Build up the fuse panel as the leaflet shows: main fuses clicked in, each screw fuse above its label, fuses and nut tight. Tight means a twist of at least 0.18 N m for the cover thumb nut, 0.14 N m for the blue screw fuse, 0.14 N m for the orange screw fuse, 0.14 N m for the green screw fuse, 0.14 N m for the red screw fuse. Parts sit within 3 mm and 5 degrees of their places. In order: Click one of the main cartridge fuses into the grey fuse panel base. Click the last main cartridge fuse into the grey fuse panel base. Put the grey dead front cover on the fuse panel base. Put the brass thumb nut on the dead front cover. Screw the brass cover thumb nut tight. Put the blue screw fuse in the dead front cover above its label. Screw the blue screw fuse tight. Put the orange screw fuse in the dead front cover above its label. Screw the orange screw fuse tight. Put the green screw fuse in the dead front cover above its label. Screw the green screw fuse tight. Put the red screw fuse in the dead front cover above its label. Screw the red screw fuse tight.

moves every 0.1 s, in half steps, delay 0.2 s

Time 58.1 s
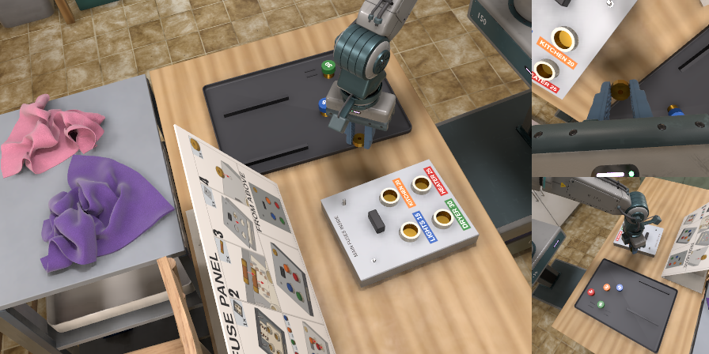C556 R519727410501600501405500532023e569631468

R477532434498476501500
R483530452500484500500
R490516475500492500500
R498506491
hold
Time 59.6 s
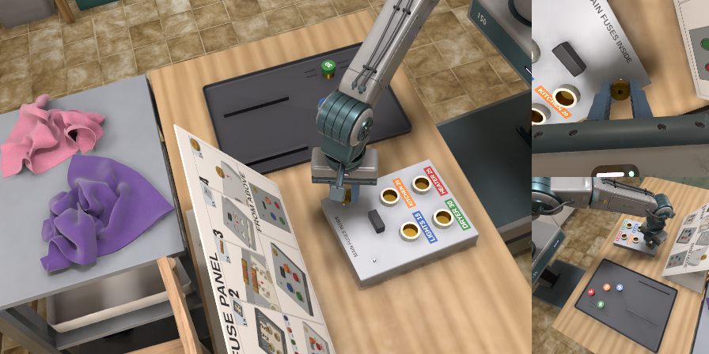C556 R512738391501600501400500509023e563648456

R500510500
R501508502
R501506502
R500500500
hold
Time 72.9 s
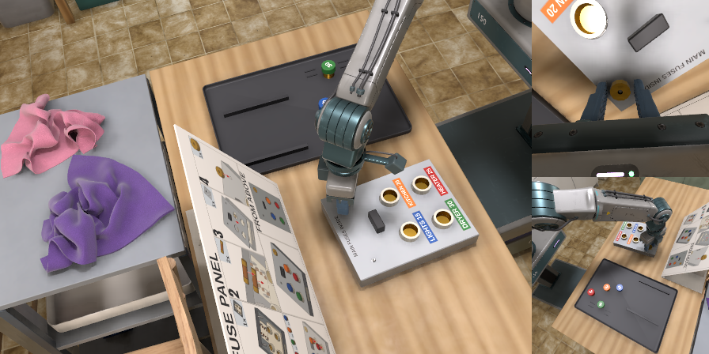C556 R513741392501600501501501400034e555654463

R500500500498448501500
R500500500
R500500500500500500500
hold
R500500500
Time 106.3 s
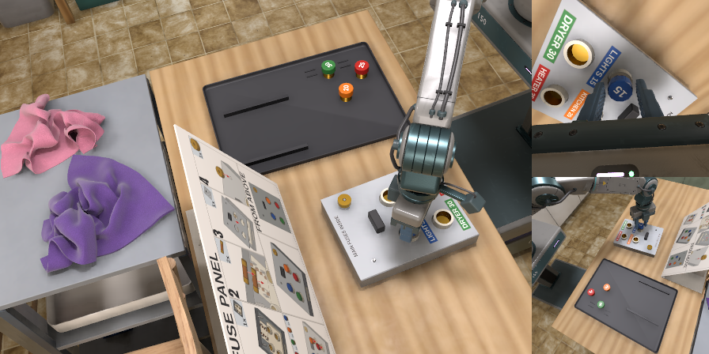C556 R541737374500600501476501403040e566648453

R500500500500380500500
R501500502500380500500
R498500501500390500500
R500500500500432500500
R500502500500476500500
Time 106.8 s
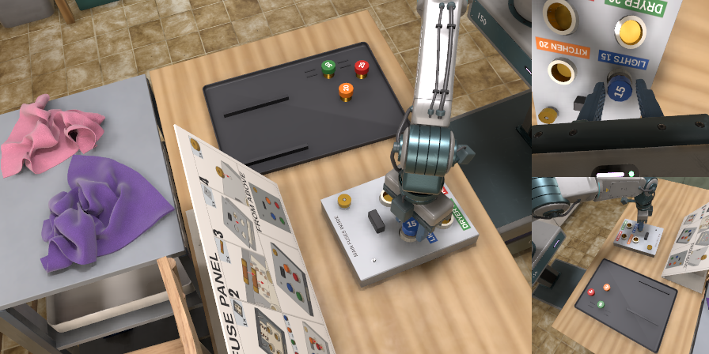C556 R541737375500600501577501436040e561652456

hold
hold
R500498500500500500460
hold
hold
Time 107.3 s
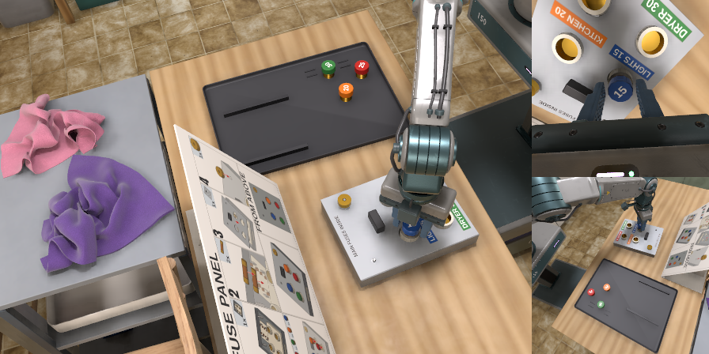C556 R541737375500600501588501453036e561653456

hold
R500500500499508498500
R500500500499550498500
R500500500500594500500e512488496
R500500500500616500500
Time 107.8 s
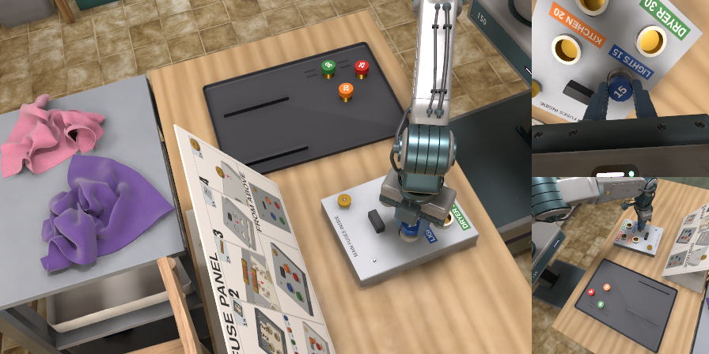C556 R541737375500600501580500440030e561652456

R500500500500620500500
R500500500500620500500
R500500500500618500500
R500500500500618500500
R500500500500620500500
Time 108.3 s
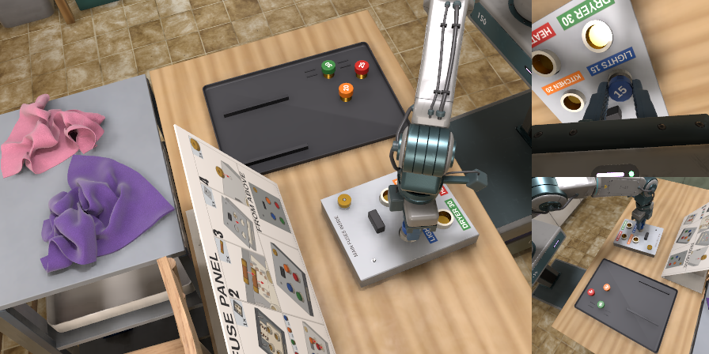C556 R541737375500600501482501402030e567648453

R500500500500620500500
R500500500500620500500
R500500500500620500500
R500500500500620500500
R500500500500618500500
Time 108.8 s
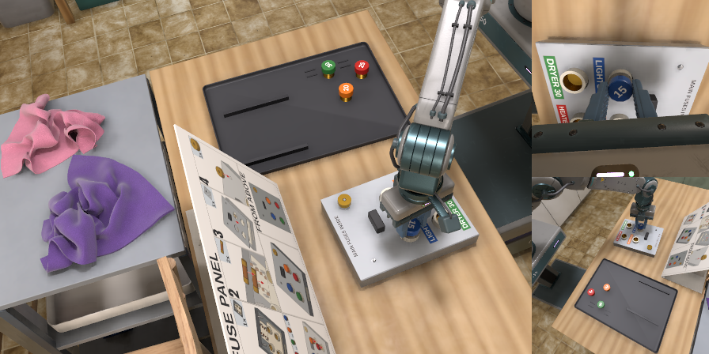C556 R541738375500600501404501474030e573644449

R500500500500618500500
R500500500500620500500e522496486
R500500500500620500500
R500500500500620500500
R500500500500620500500
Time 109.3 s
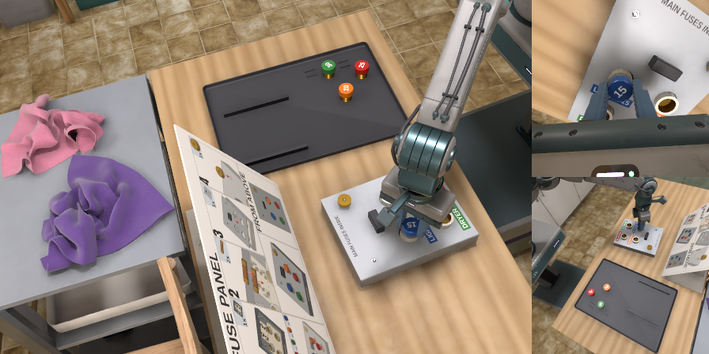C556 R541738375500600501434500575030e580642445

R500500500500618500500
R500500500500618500500
R500500500500620500500
R500500500500620500500
R500500500500620500500
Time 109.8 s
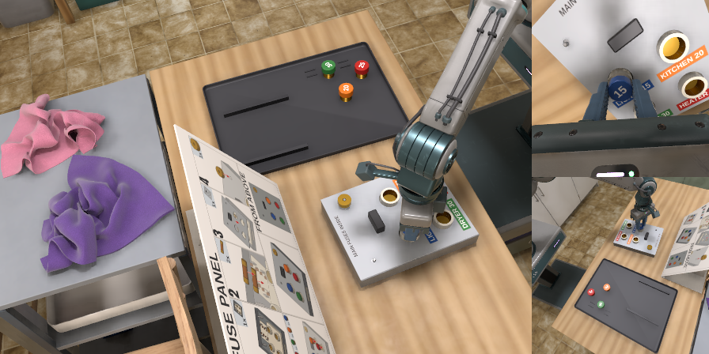C556 R541738375500600501539499592030e587642440

R500500500500618500500
R500500500500618500500
R500500500500620500500
R500500500500620500500
R500500500500612500500
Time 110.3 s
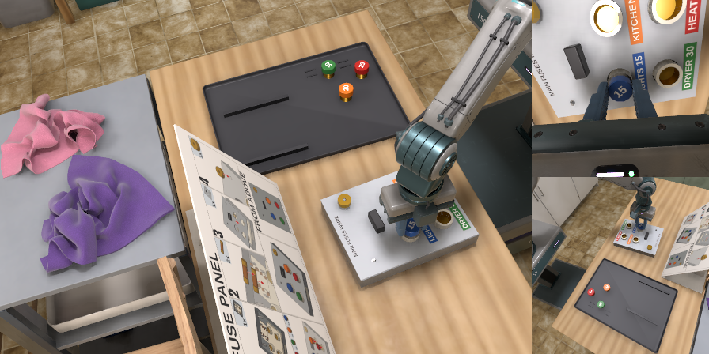C556 R541738375500600501600500504030e594644435

R500500500500570500500
hold
hold
R500500500500500500500
hold
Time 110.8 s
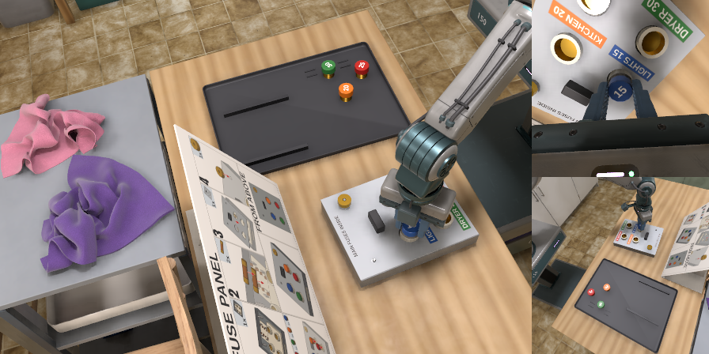C556 R541738375500600501588501453030e598645432

R500500500500500500515
R500500500500500500510
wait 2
R500500500500492500500
R500500500500450500500
R498498501500406500500
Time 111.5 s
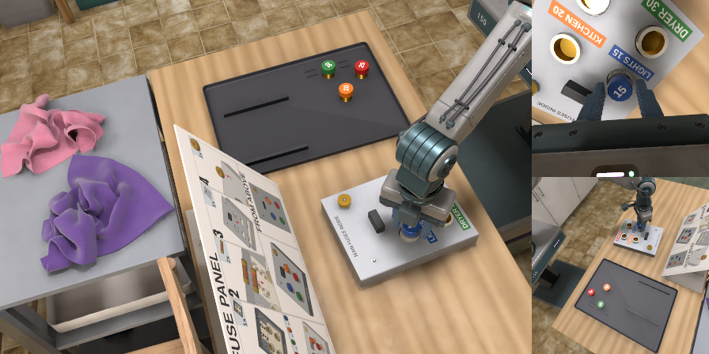C556 R541738375500600501588501453040e598645432

R498498501500386500500
R501500502500380500500
R501500502500380500500
R500500500500380500500
R500498500500380500500
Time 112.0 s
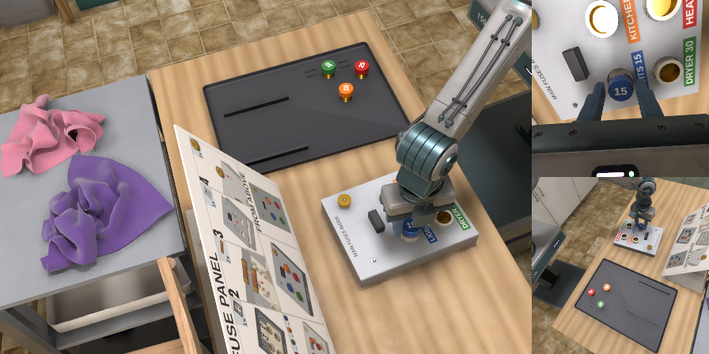C556 R541738375500600501591500542040e592643437

R500498500500382500500
R498498501502382499500
R500500500502380499500
R500502500500380500500
R500500500500382500500
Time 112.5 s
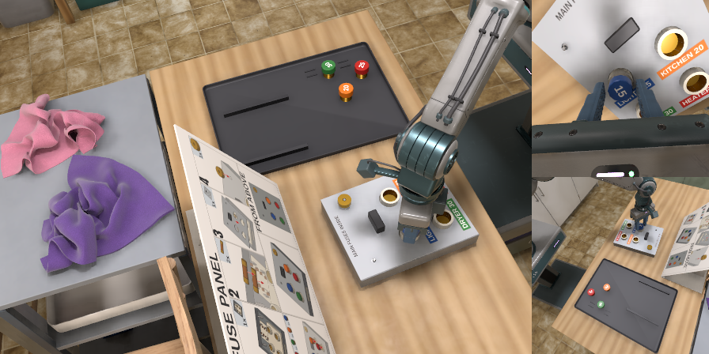C556 R541738375500600501502499600040e584642441

R501498502500382500500
R500500500500380500500
R500500500500380500500e466508522
R500500500500382500500
R498500501500382500500
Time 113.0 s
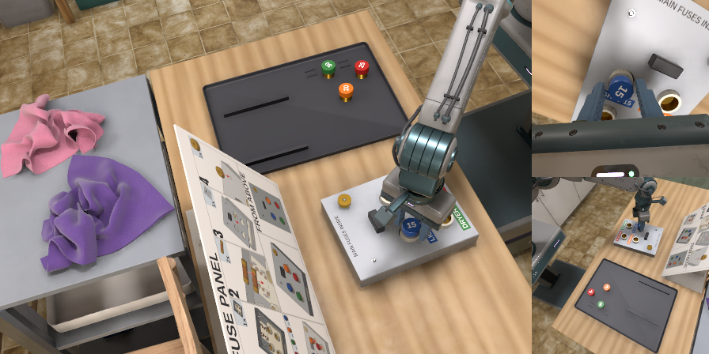C556 R541738375500600501411499545040e577643446

R501500502502380499500
R500500500500380500500
R500500500500382500500
R501500502500382500500
R500500500500380500500
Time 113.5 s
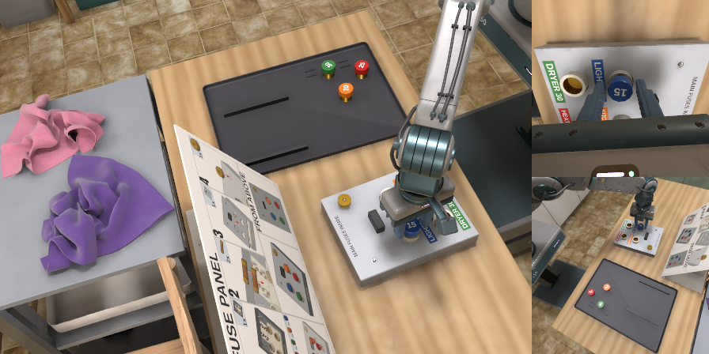C556 R541738374500600501421501439040e570646451

R498500501500380500500
R500500500500382500500
R500500500500382500500
R500500500500380500500
R500500500500380500500
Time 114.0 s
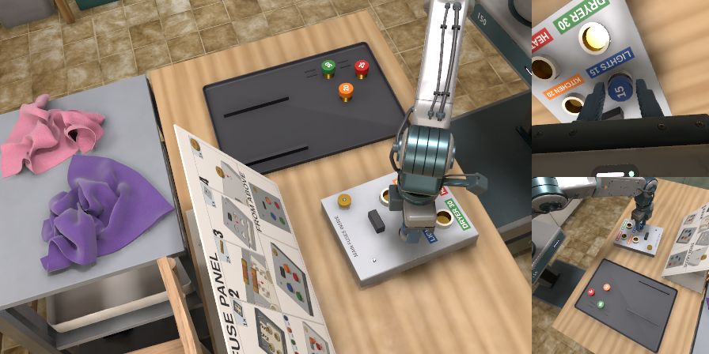C556 R541738374500600501520501402040e564650454

R500498500500390500500
R501500502500430500500
hold
R500500500
hold
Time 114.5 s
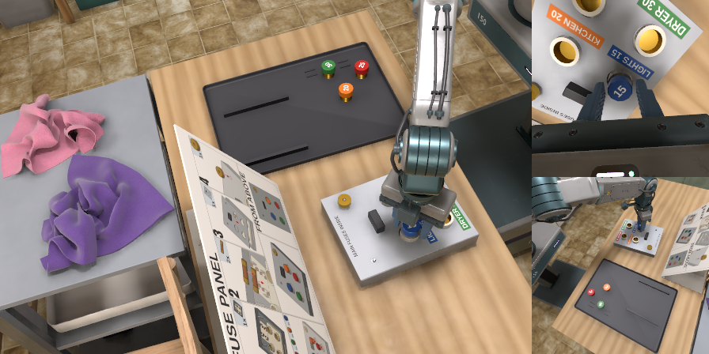C556 R541738375500600501588501453040e560653456

R500500500500500500460
hold
hold
hold
R500498500499508498500
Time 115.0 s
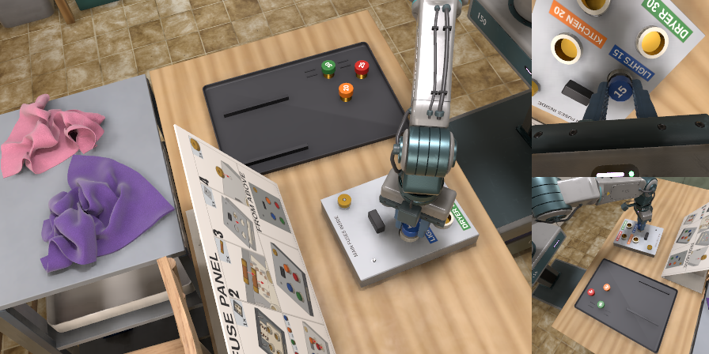C556 R541738375500600501588501453030e560653456

R500500500500550500500
R500500500500594500500e511488494
R500500500500616500500
R500500500500620500500
R500500500500620500500
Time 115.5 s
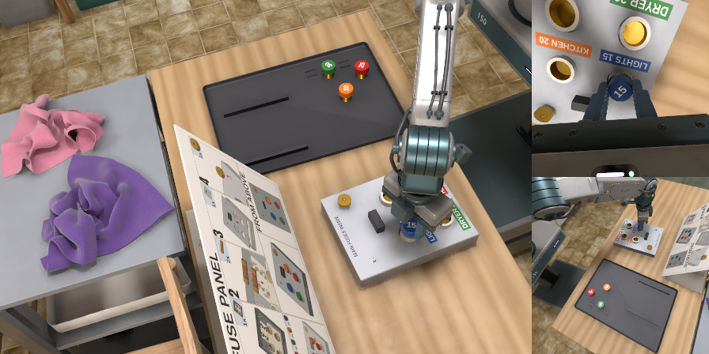C556 R541738375500600501547501412030e563651455

R500500500500618500500
R500500500500618500500
R500500500500620500500
R500500500500620500500
R500500500500620500500
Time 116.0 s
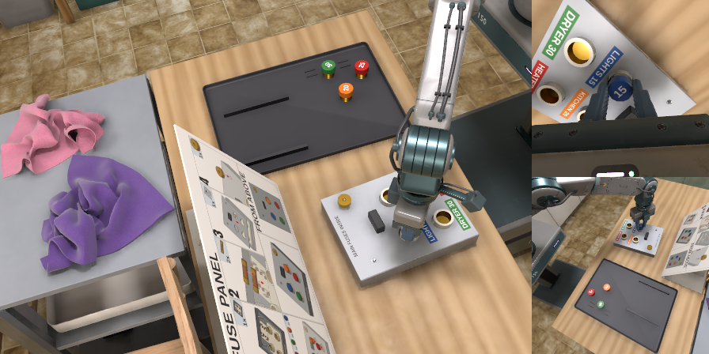C556 R541738375501600501441501419030e569646451

R500500500500620500500
R500500500500618500500
R500500500500618500500
R500500500500620500500
R500500500500620500500
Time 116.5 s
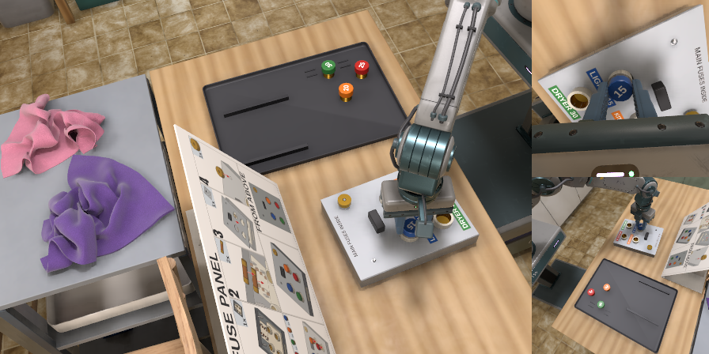C556 R541738375500600501402500518030e576643447

R500502500500620500500
R500502500500620500500
R500502500500618500500e520500487
R500502500500618500500
R500502500500620500500
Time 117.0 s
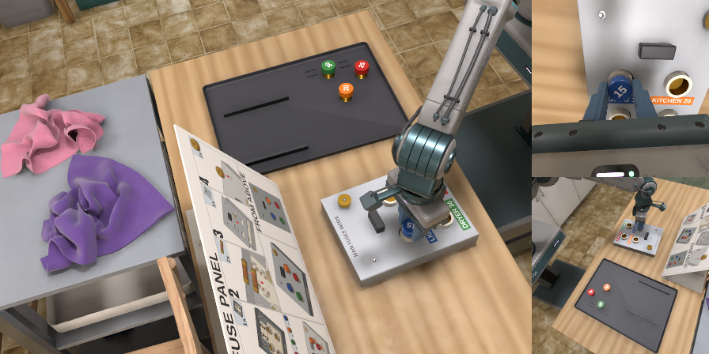C556 R541739375500600501473499596030e583642442

R500502500500620500500
R500502500500620500500
R500502500500620500500
R500502500500618500500
R500502500500618500500
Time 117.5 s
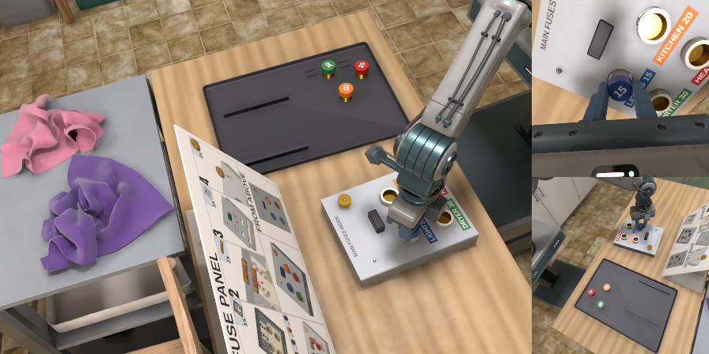C556 R541739375500600501576499565030e590643438

R500502500500620500500
R500502500500620500500
R500502500500614500500
R500502500500582500500
R500502500500548500500
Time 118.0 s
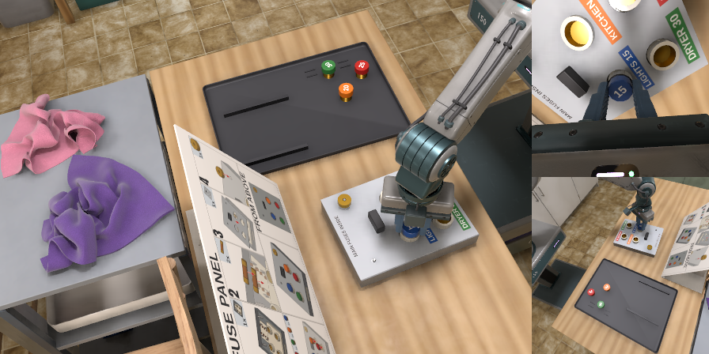C556 R541739375500600501593500462030e597645433

R500502500500524500500
hold
hold
R500502500500502500515
R500498500500502500511
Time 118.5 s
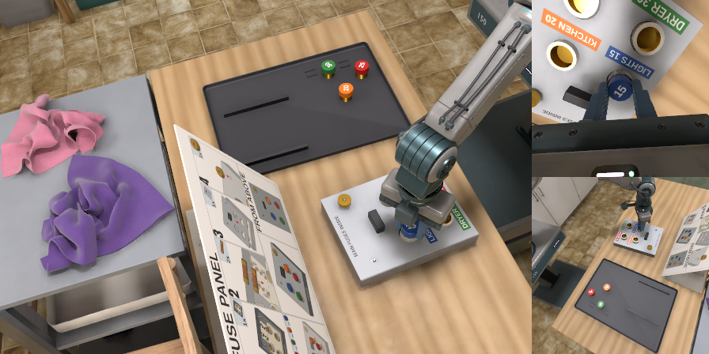C556 R541739375500600501582501443030e598645432

R500480500
R500460503500498500500
R497442512500484500500
R493434526500466500506
R485442555500446500500
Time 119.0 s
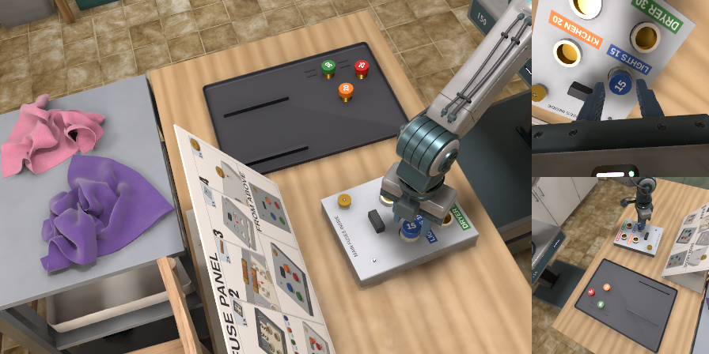C556 R541731375500600501585501447041e599642434

R479460580500430500500
R474478594500424500500
R475490598500422500500
R475500598502422499500
R474504599502422499500
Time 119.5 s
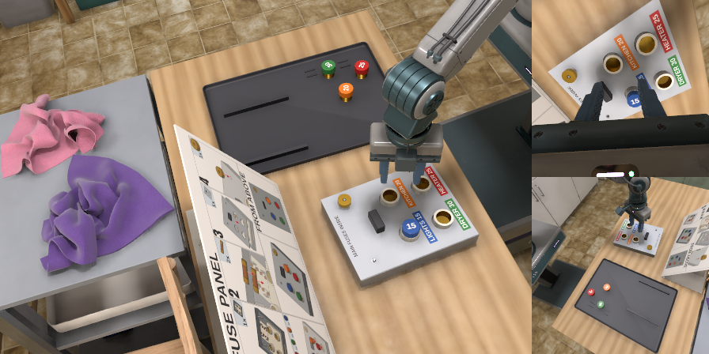C556 R535722396500600500600500506047e596626449

R474510597500420500500
R474512597500420500500
R474514597500422500500
R474518597500422500500
R477520597500422500500
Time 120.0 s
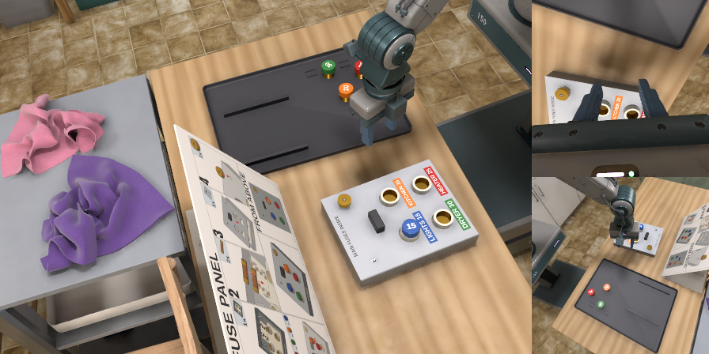C556 R528725423500600500569500572047e589618465

R476522595501422502500
R474524594501420502500
R474526594502422499500
R476528590502428499500
R479530583500438500500
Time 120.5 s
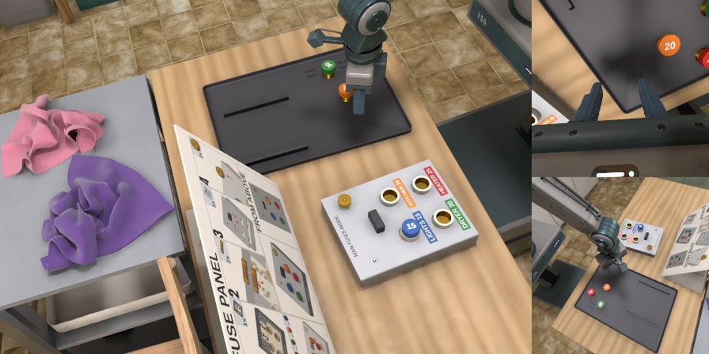C556 R522731448500600500503500600047e582616480

R483528569500452500500
R487522551500466500500
R494512528501482502500
hold
hold
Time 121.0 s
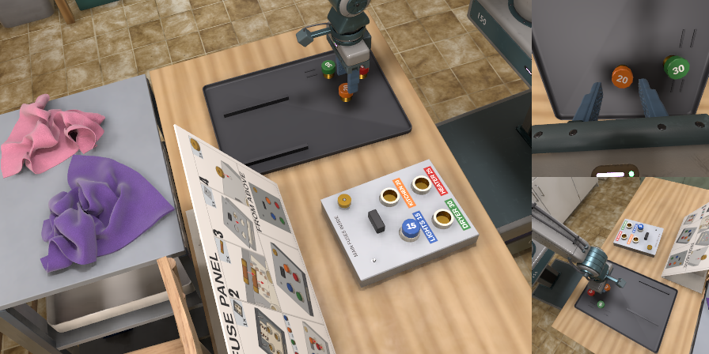C556 R518737465501600500463500593047e576617489

hold
R496518498
R496536495
R498540497
R500530500
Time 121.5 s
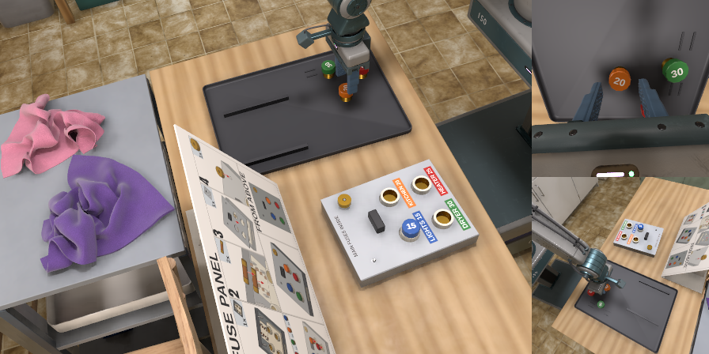C556 R517741464500600500464500593047e574619488

R500516500
hold
hold
R501500502500500500460
R500500500500500500460
R500500500500500500460
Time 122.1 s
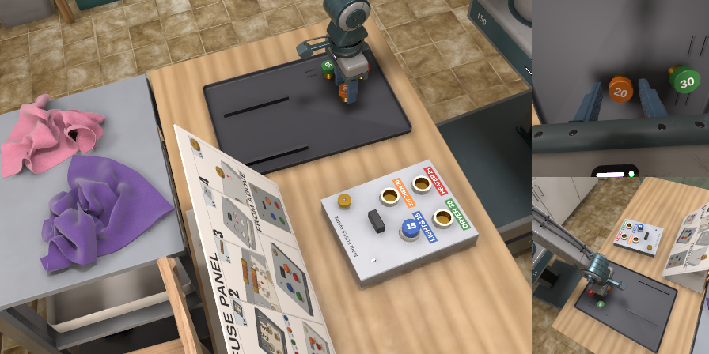C556 R517745464500600500464500593047e571621487

hold
hold
hold
R500498500500500500469
hold
R500500500
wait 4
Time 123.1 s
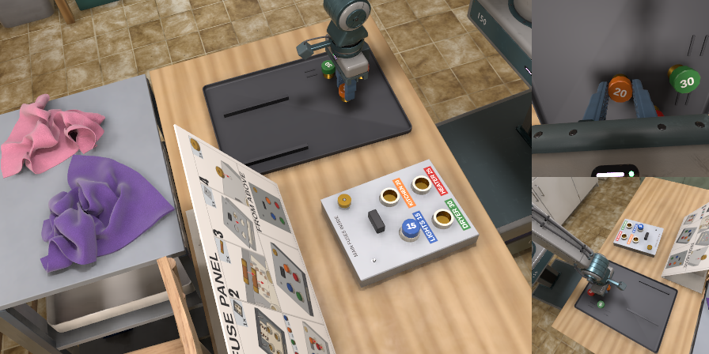C556 R517745464500600501464500593031e571621487

hold
R500488500
R500476500
R500464500
R500458500500498500500
R502452496499484498500
R503448488500466500500
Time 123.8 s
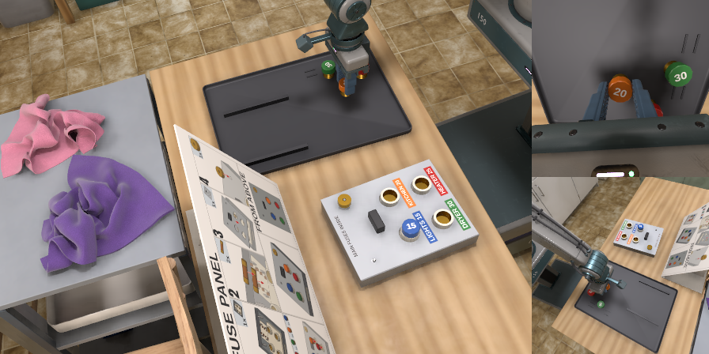C556 R517738464500600500463500593031e575617488

R506452478500448500500
R508460465502432499500
R510468457502424499500
R511472453500422500500
R512478450500422500500
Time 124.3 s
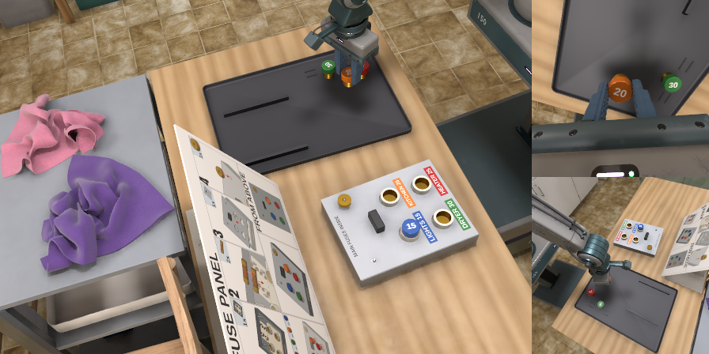C556 R519727457501600501422500562031e579614491

R512482450500422500500
R512488447500422500500
R514488446498422501500
R514490446500422500500
R514492446500424500500
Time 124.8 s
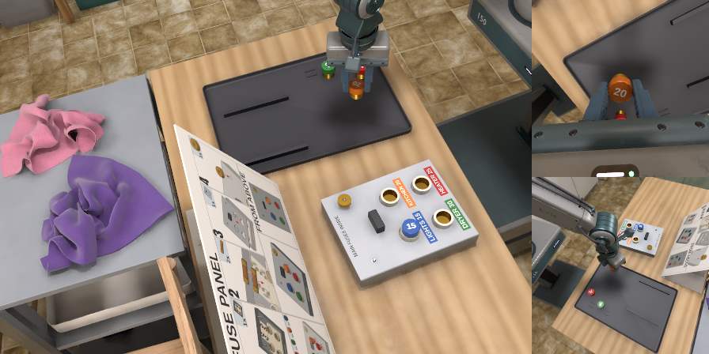C556 R522722443500600501400500493031e578615491

R514496446500424500500
R511496446500422500500
R512498447500422500500
R512500445498422501500e472522494
R514502446500422500500e470526491
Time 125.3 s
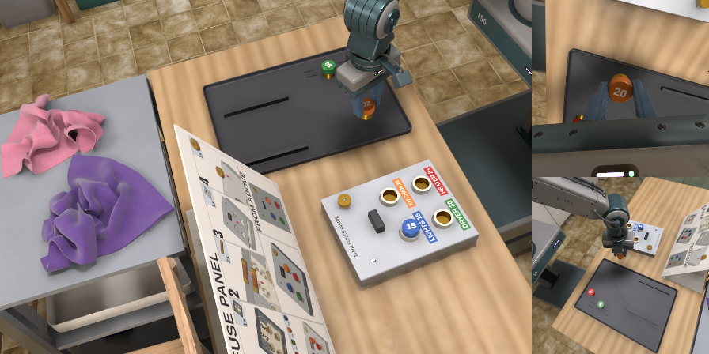C556 R525721428500600501431501428031e574619488

R512504447500422500500e473526485
R512506445500422500500
R514508446500422500500
R512512447500422500500
R512512447497422500500
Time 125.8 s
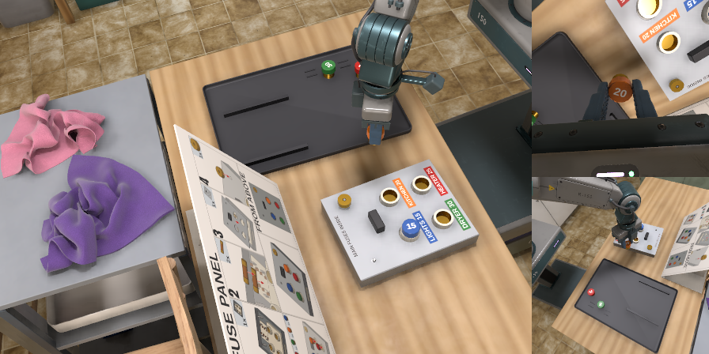C556 R529722413500600501498501400031e566626484

R513514449499424498500
R512518450500424500500
R512522450498430501500
R511522456498438501500
R507518467500454500500
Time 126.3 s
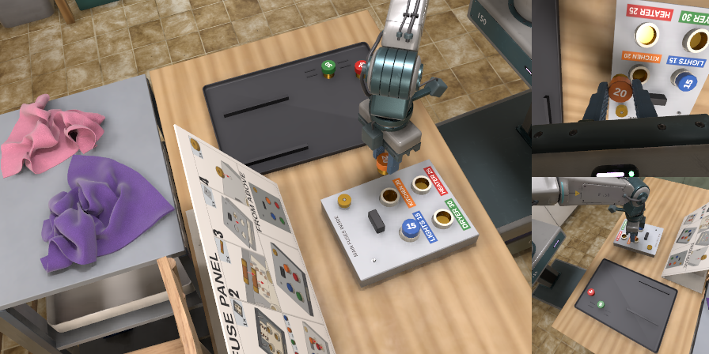C556 R532727399501600501564500423031e560636477

R507516474500468500500
R505510486500482500500
hold
hold
R500512500
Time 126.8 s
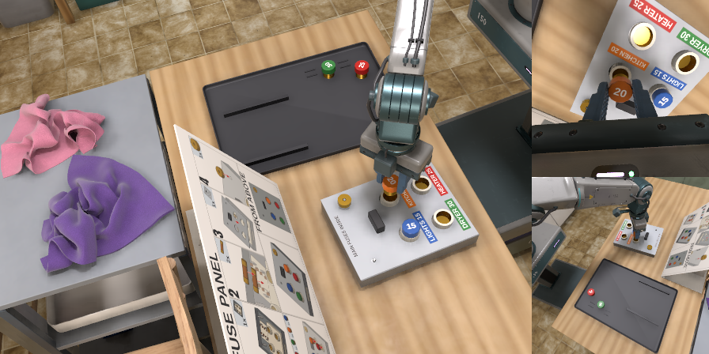C556 R534730393501600501582500443031e558641473

R500526500
R500526500
R500518500
R501514502
R500514500
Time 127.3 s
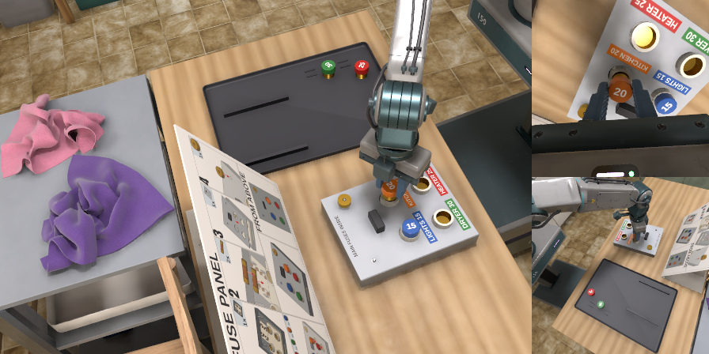C556 R534735393501600501582500442031e557643472

R500510500
hold
hold
R499504498501550502500
R499504498501600502500
R499504498501618502500
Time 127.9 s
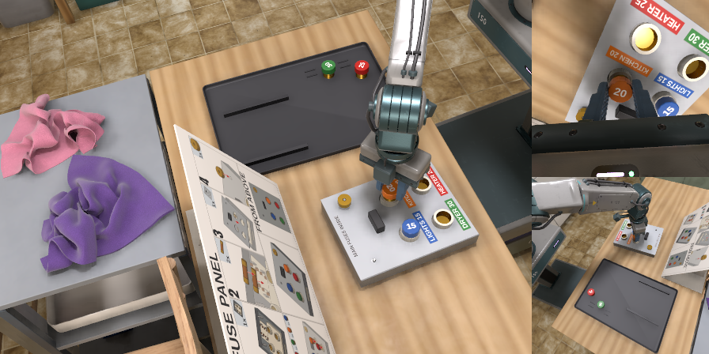C556 R534736393501600501579500439031e557643471

R499504498501620502500
R500504500501622502500
R500504500501622502500
R500504500501620502500
R500504500500620500500
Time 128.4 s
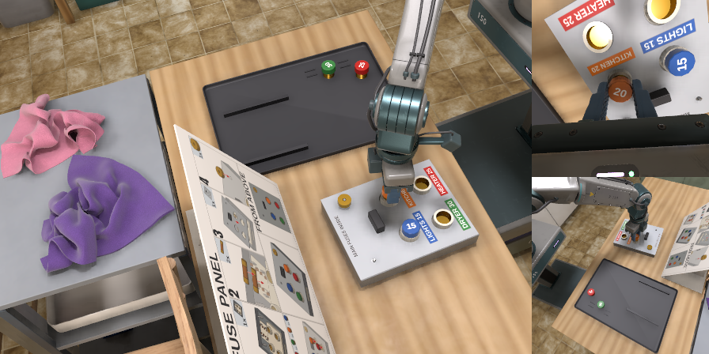C556 R534736393500600501481501402031e565638465

R500504500500622500500
R500502500500622500500
R500502500500622500500
R500502500500620500500
R500502500500620500500
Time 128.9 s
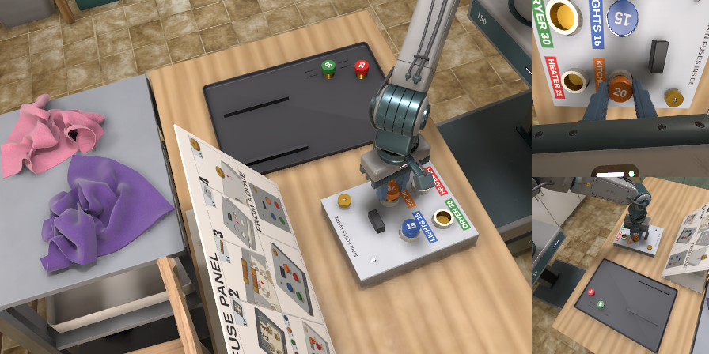C556 R534737393500600501403500474031e572634459

R500502500500620500500
R500502500500620500500
R500502500500620500500
R500502500500620500500
R500502500500618500500
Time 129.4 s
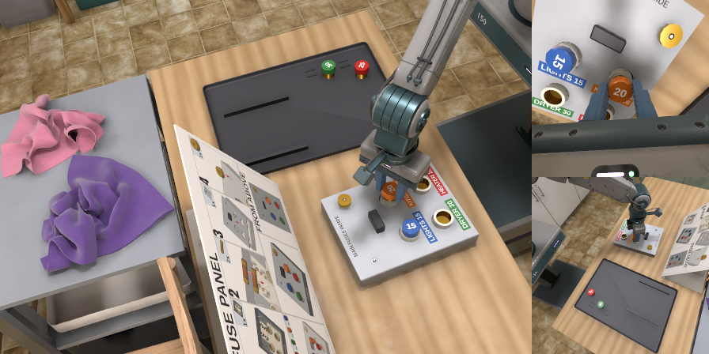C556 R533737393500600501435499576031e580633453

R500502500500618500500
R500502500500620500500
R500502500500620500500
R502502499500620500500
R502502499498620501500
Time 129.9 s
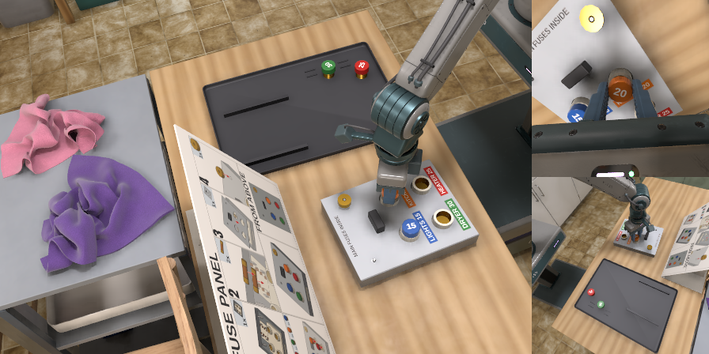C556 R533737393500600501541499591031e588634447

R502502499500618500500
R502502499500618500500
R502502499500620500500
R502502499500620500500
R502502499500612500500
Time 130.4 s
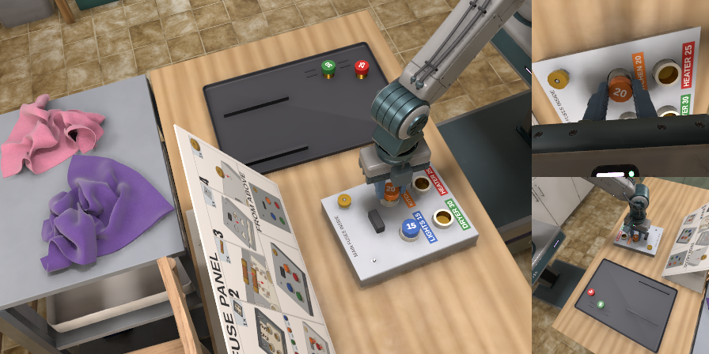C556 R534737394500600501600500503031e595636440

R500502500500570500500
hold
hold
R500502500500500500500
R500502500500500500515
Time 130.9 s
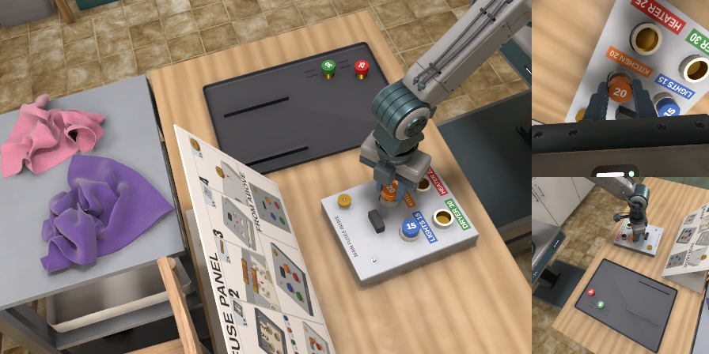C556 R534737393500600501582500442031e598638437

R500502500500500500510
hold
R500500500
R500498500500492500500
R500498500500450500500
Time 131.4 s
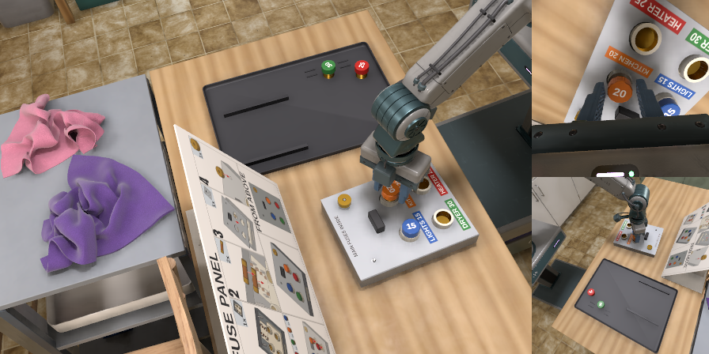C556 R534737393500600501581500442041e598638437

R500500500500406500500
R498500501500384500500
R500498500500380500500
R500498500500380500500
R500500500500382500500
